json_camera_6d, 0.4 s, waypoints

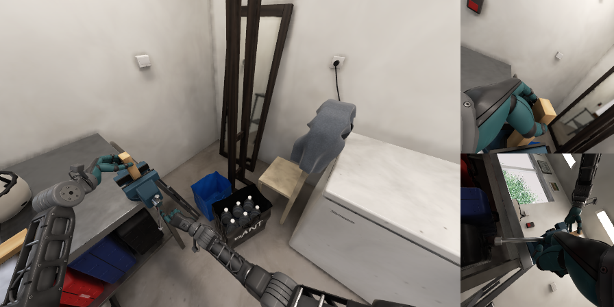R -282 293 770, -53 -25 81, -69 -43 -58, 0, tips 33 78 95, 27 108 122, 5 40 64, -10 37 59. L -410 32 604, 57 -14 81, 77 42 -47, 34, tips 15 -21 124, 21 -70 125, 4 -71 125, -13 -71 122. Base. Camera 1561, 0 -75 -66
{"right": {"position": [-0.282, 0.293, 0.770], "rotation": [-0.499, 0.865, -0.053, -0.688, -0.432, -0.583], "gripper": 0.000, "thumb": [0.033, 0.078, 0.095], "index": [0.027, 0.108, 0.122], "middle": [0.005, 0.040, 0.064], "ring": [-0.010, 0.037, 0.059]}, "left": {"position": [-0.410, 0.032, 0.604], "rotation": [0.276, -0.897, -0.347, 0.773, 0.421, -0.474], "gripper": 0.034, "thumb": [0.015, -0.021, 0.124], "index": [0.021, -0.070, 0.125], "middle": [0.004, -0.071, 0.125], "ring": [-0.013, -0.071, 0.122]}, "base": [0.000, 0.000, 0.000]}

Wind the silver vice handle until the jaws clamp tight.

{"right": {"position": [-0.314, 0.297, 0.718], "rotation": [-0.464, 0.885, 0.019, -0.725, -0.368, -0.582], "gripper": 0.000, "thumb": [0.033, 0.078, 0.094], "index": [0.032, 0.113, 0.120], "middle": [0.005, 0.040, 0.065], "ring": [-0.010, 0.037, 0.059]}, "left": {"position": [-0.411, 0.032, 0.605], "rotation": [0.273, -0.898, -0.345, 0.774, 0.418, -0.476], "gripper": 0.020, "thumb": [0.018, -0.049, 0.116], "index": [0.021, -0.053, 0.120], "middle": [0.004, -0.063, 0.123], "ring": [-0.012, -0.066, 0.121]}, "base": [0.000, 0.000, 0.000]}
